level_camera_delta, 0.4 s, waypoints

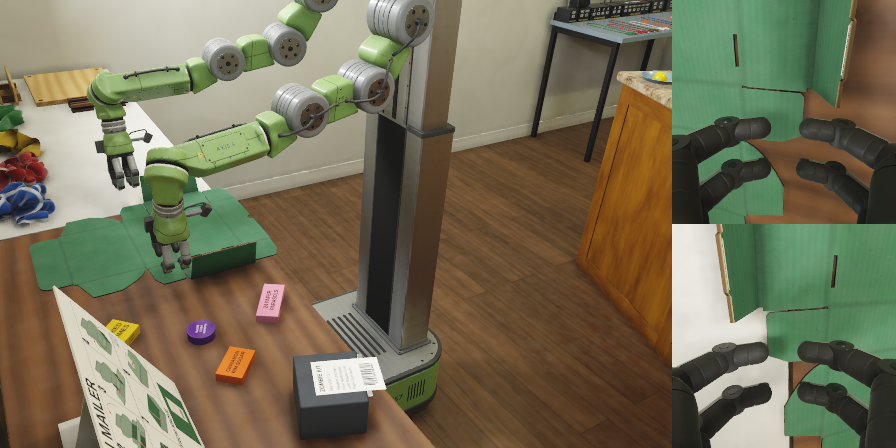R -525 743 1447, 13 96 -23, 49 -27 -83, 20, tips 18 -18 131, 18 18 131, -18 18 131, -18 -18 130. L -336 745 1121, -13 97 23, 48 26 -84, 20, tips 19 18 131, 18 -18 131, -18 -18 130, -18 18 131. Base. Camera 800, 2 50 87, 100 -3 0

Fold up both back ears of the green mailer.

R504556497501501501501t500500500i500500500m500500500r500500500 L501556496500500499501t500501500i500500500m500500500r500500500 B500500500
